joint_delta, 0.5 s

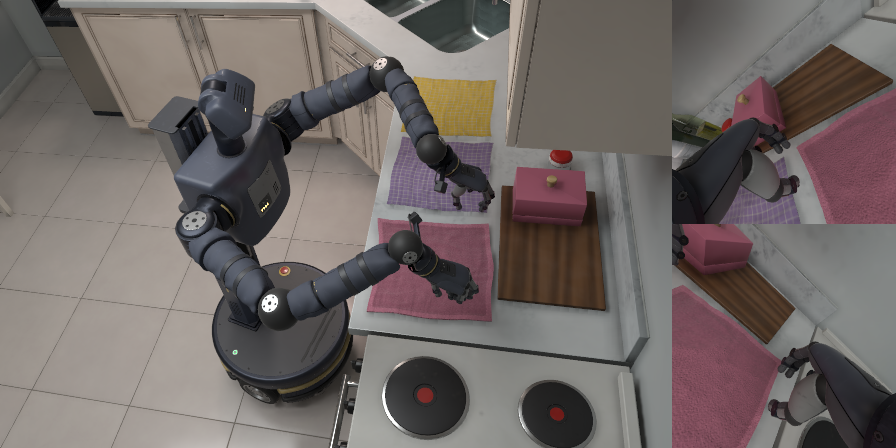R joints 92 26 -69 69 -109 77 -159, 694 -124 1003, -1 0 -100, 94 34 -1, 42, tips 15 18 125, 24 75 125, 6 75 125, -10 40 66, -21 39 59. L joints 116 28 -109 83 78 -77 77, 654 156 996, -1 1 -100, -93 -36 0, 42, tips 15 -18 124, 24 -75 125, 6 -75 125, -10 -40 66, -21 -39 60. Torso joints 573. Base. Camera 892 -865 2196, -35 54 -77, 90 42 -11

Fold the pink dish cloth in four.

R487395479315473426462500t501500499i500500500m500500500r500500500l500500500 L445486499459468565460499t500500500i500501500m500500500r500500500l501500499 B500500500
